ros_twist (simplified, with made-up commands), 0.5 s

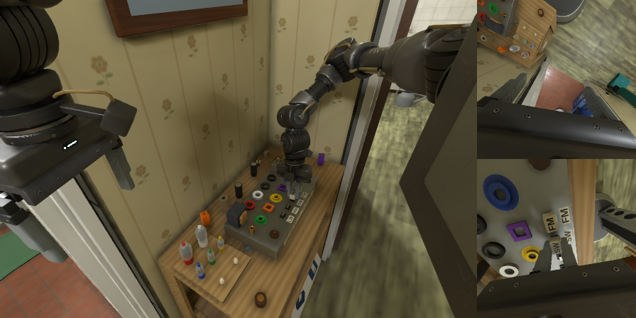R 317 -424 78, -6 14 -99, -95 28 10, 19. L 559 62 453, 0 0 -100, 0 100 0, 110. Base. Camera 308 203 671, 26 -77 -58, -96 -28 -6

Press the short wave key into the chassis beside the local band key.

right_twist: {linear: {x: 0.002, y: 0.007, z: -0.005}, angular: {x: -0.21, y: -0.10, z: 0.00}}
right_gripper: {position: 0.000}
left_twist: {linear: {x: 0.000, y: 0.000, z: 0.000}, angular: {x: 0.00, y: 0.00, z: 0.00}}
left_gripper: {position: 0.110}
cmd_vel: {linear: {x: 0.000, y: 0.000}, angular: {z: 0.000}}
